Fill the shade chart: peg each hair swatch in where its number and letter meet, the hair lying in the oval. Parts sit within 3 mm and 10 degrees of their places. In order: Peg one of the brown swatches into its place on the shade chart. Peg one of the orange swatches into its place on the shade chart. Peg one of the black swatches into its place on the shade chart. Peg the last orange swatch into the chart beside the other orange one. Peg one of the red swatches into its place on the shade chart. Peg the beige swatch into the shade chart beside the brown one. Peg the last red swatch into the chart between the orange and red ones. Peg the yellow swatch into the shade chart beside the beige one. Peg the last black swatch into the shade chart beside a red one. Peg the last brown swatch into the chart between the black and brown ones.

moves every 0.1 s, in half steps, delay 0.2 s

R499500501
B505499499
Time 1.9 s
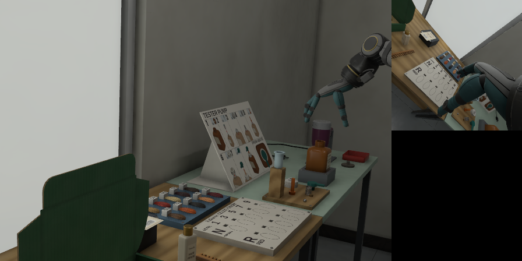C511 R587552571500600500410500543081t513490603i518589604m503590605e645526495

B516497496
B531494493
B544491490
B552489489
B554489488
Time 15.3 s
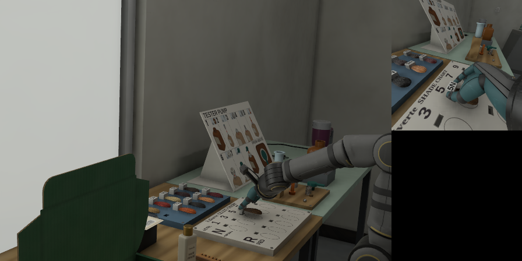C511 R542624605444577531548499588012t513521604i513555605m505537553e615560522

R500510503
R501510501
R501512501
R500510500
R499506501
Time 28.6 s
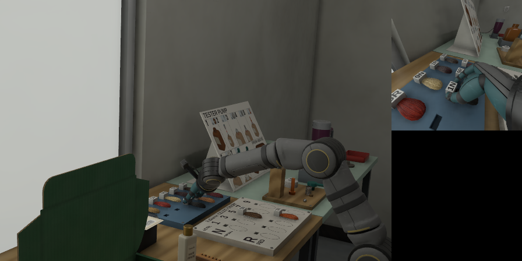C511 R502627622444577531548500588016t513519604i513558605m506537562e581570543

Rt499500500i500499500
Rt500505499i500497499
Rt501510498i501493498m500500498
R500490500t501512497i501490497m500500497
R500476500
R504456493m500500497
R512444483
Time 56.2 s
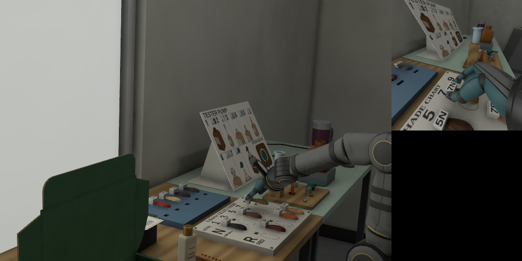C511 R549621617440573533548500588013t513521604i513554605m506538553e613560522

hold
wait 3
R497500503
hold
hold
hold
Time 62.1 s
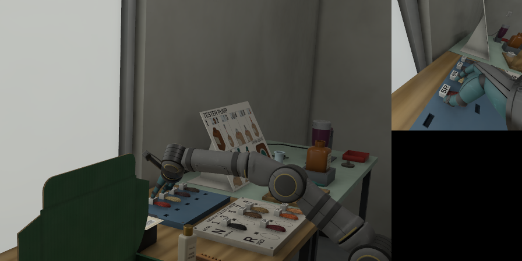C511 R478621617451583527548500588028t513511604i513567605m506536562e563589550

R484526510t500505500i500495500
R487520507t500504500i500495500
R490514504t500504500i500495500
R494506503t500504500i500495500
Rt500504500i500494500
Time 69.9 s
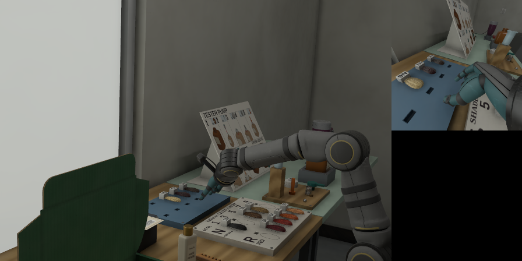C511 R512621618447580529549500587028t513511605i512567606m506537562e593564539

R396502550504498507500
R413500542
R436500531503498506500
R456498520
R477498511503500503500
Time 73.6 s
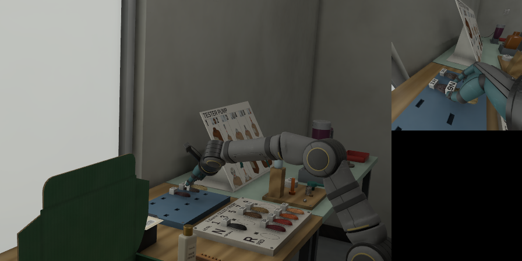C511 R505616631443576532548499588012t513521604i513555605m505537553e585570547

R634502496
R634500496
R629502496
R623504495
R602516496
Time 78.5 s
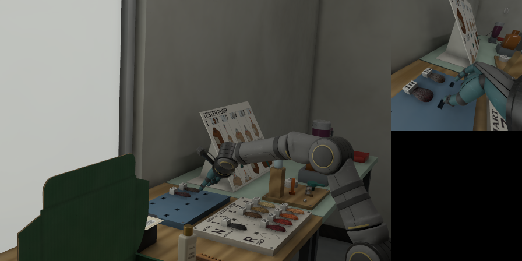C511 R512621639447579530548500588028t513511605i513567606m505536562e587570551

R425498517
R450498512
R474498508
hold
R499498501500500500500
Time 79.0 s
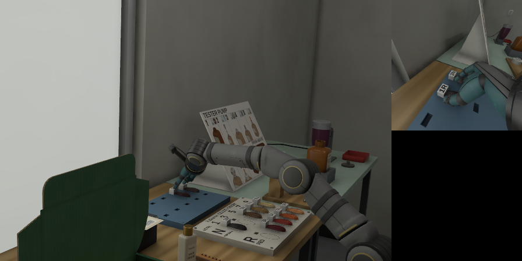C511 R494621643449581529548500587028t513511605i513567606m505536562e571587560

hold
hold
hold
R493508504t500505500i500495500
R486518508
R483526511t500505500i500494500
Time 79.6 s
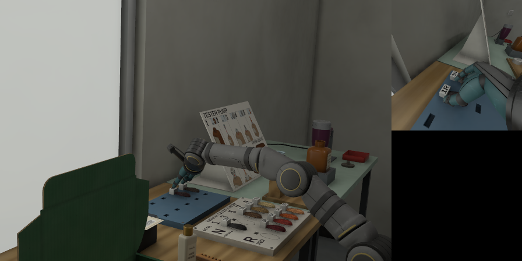C511 R493621643449581529548500587028t513511605i513567606m505536562e570589560

R483526511t500505500i500494500
R487520510t500505500i500494500
R490514507t500505500i500493500
Rt500505500i500493500
hold
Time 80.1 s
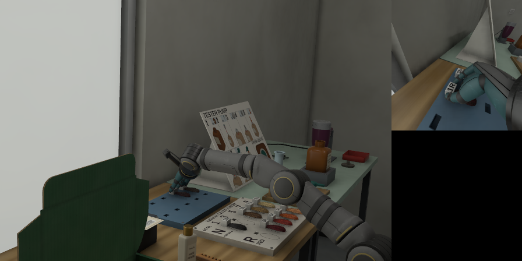C511 R490626645449581528548500587016t513519605i513557606m505536562e566595562

Rt500505498i500495498
Rt500509498i501491497m500500498
Rt501512497i502488496m500500497
R500498500
R500486500t500513497m500500497
R501472499m500500497
R509452489
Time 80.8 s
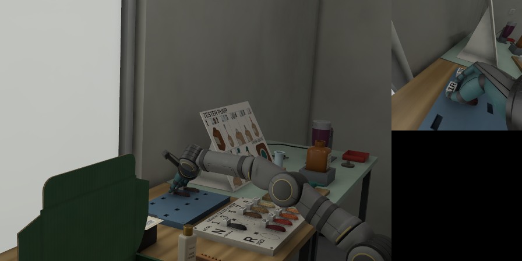C511 R489627645449581529548500587012t513521605i513554606m505536560e566597562

R520442475t501512497i501488496m500500497
R538450453
R555468433
R571484412t502512497m500500498
R583494398e593392424
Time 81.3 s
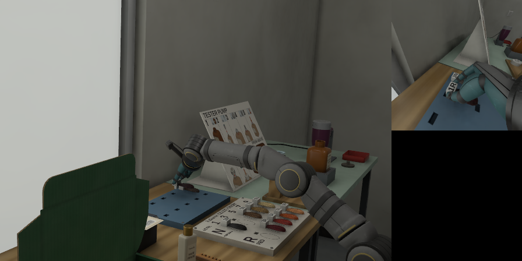C511 R493617640449581529548499588012t512521605i513554605m505537556e569589559

R591500390
R594502387m500501499
R591504384
R590502386
R590502386
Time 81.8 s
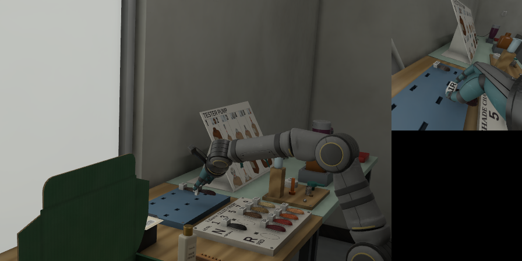C511 R511616619448580529548499588013t513521605i513554605m506537554e588567543

R591502387
R591502387
R590502386
R589502387
R589502390
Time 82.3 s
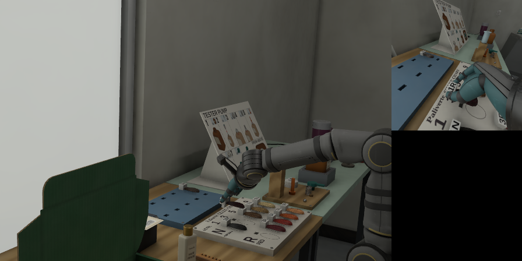C511 R530616594448580529548499588013t513521605i513554605m506538553e608559523

R580510401
R565522418
R545532443
R523534469
R509528489
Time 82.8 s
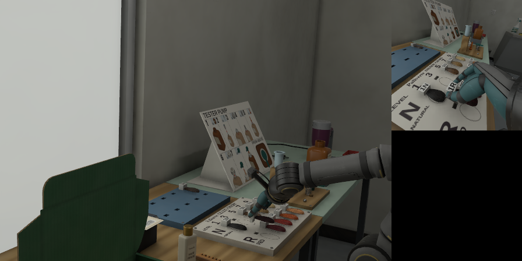C511 R547618573448580529548499587013t513521605i513554605m506538553e630565507

R500516497
hold
hold
hold
Rt500512497m500500499
hold
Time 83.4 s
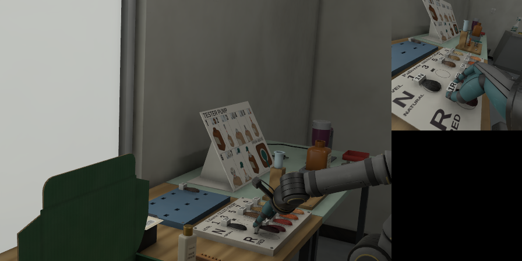C511 R549623570449581529548500587013t513521605i513554605m506538553e633566505

hold
R497500503
hold
hold
hold
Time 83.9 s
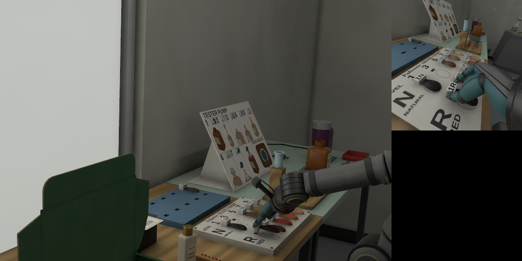C511 R549623570449581529548500587013t513521605i513554605m506538552e633566506

hold
R499502501
hold
R499506501
R500510503
R500512503
R500514503
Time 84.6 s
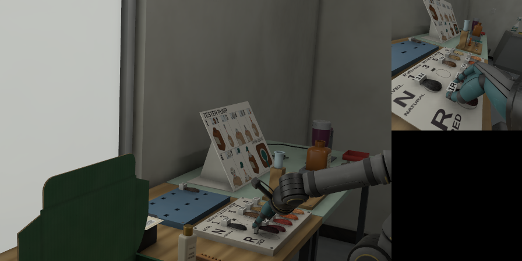C511 R549623570449581529548500587013t512521605i513554605m506538552e632566506

R499514501
R499514501
R499512501
hold
hold
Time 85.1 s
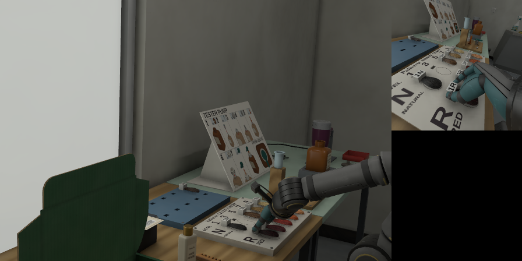C511 R549626570449581529548500587013t512521605i513554605m506538552e631565506

hold
R499498501t500508498i501492498
Rt500502500i500498500
Rt500499500i500501500
R500496503t500499500i500501500
R498486504t500498500i500502500
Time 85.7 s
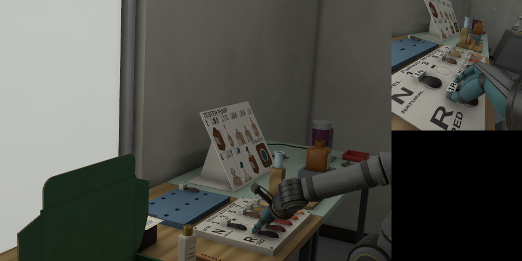C511 R549626570449581529548500587014t512520605i512555606m506538552e631565506

R496476507t500498500i500502500
R484468527t500494500i500507500m500500502
R471468553t500492500i500510500m500500505
R454478583501500501500t500494500m500500506
R441490603503500503500m500500505
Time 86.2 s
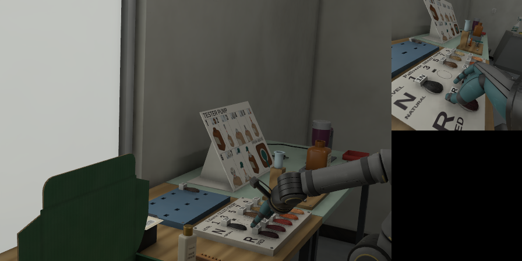C511 R547622573449581529548500588021t512516605i512561606m506537553e631565506

R437498616503500506500t501499500m500500505
R435502620504500507500m500499504
R434502622505500509500
R432502620505500509500
R432502620505500509500
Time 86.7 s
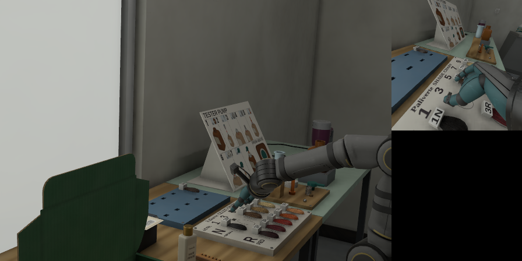C511 R535620595447579530548500587028t513511605i512567606m506537562e615560517

R434502622505500509500
R432502620505500509500
R432504620505500509500
R432504620505500509500
R432502620505498509500
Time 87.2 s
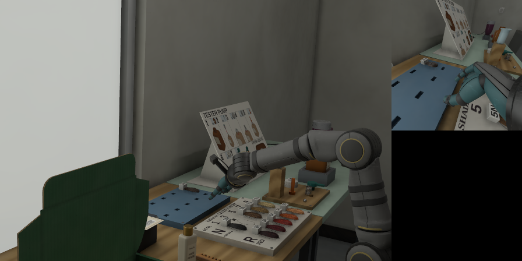C511 R521621620443576532549500587028t513511605i512567606m506536562e598562536

R434502619505498509500
R437502616505500509500
R444502604505500509500
R450500587505500509500
R463500563
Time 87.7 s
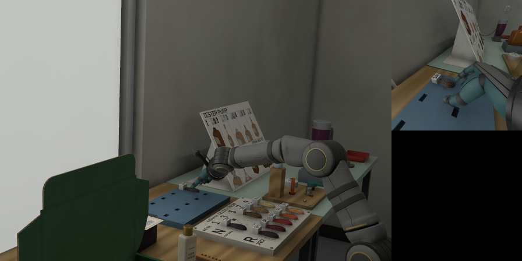C511 R507621645439572534548500588028t513511605i512567606m506536562e584573554

R474500542503500506500
R487500524
hold
hold
hold
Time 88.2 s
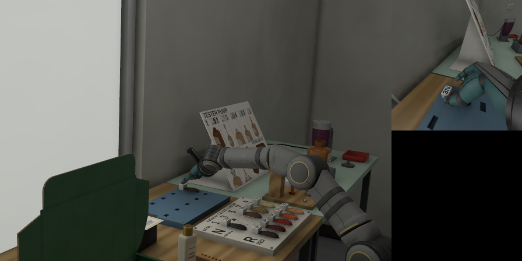C511 R500622657436569535548500588028t513511605i512567606m506536562e577585563

hold
hold
hold
R501498499
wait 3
R494510503t500503500i500497500
R489518505t500505500i500494500
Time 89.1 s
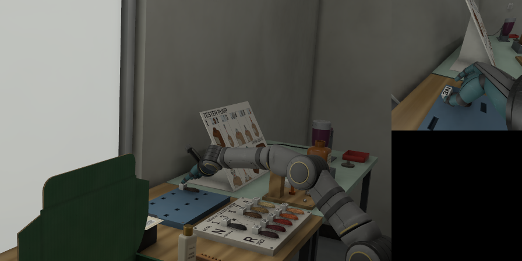C511 R500621657436568535548500588028t513511605i512567606m506536562e577585563

R483526508t500505500
R483528508t500505500i501493500
R486522508t500505500i501493500
R491514505t500505500i500493500
Rt500505500i500493500
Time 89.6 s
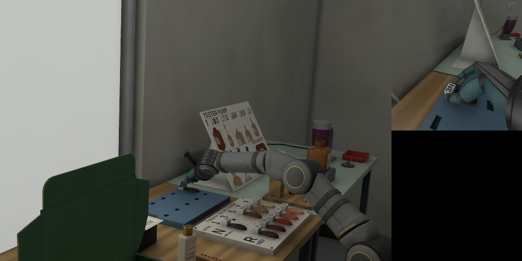C511 R498626658436568535548500588019t513517605i513560606m506536562e575588565

R499500501t500505500i500493500
Rt500503499i501495499
Rt500508498i501492497m500500498
Rt501512497i502489496m500500497
R500498500
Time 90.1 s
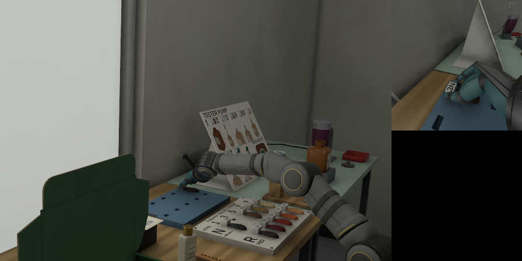C511 R497627658436568535548500588014t513519605i513554606m506536562e574590565

R500488500t501513497i502488497m500500497
R501474499m500500497
R506454492i501488496
R513442479m500500497
R528448451
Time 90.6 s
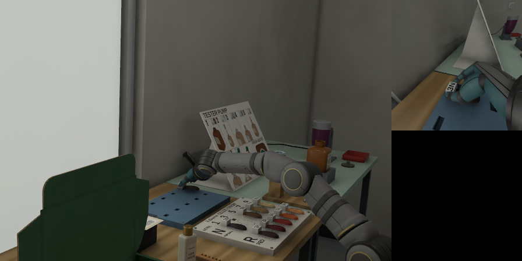C511 R497625658436568535548500588013t513520605i514554606m506536557e574590565

R544466425e553412443
R559482402m500500498
R569494390
R570500383
R572502381m500501499
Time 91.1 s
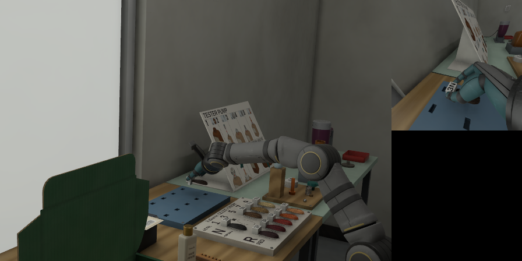C511 R505616645436568536548499588013t513520605i513553605m506537554e582576557

R570502383
R572502384
R572502384
R572502384
R569502384
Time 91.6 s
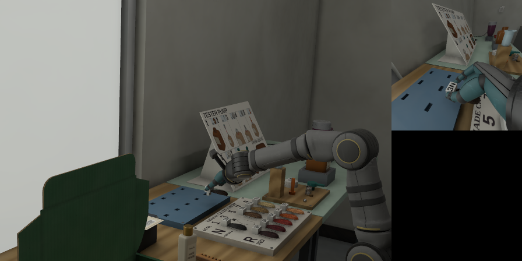C511 R520616620436568536548500588013t513520605i513553605m506537553e597562537

R564506391
R554518409
R541530430
R525534457
R512532480
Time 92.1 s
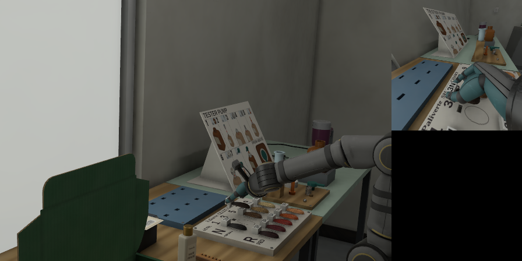C511 R533618597436568536548499588013t513520605i513553605m506537553e614560519

R503522494
R500512500
hold
hold
hold
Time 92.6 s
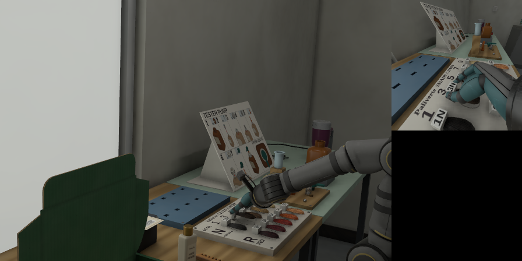C511 R536623593436568536548500588013t513520605i513553605m506537553e616560517

hold
hold
hold
R498500504
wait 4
R501502501
R501506501
R500508503
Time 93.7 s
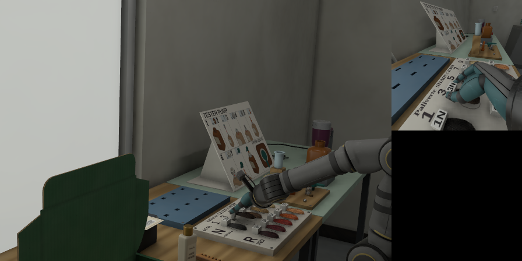C511 R536623593436568536548500588013t513520605i513553605m506537553e616560517

R500512503
R500512503
R500514500
R500514500
R499514501
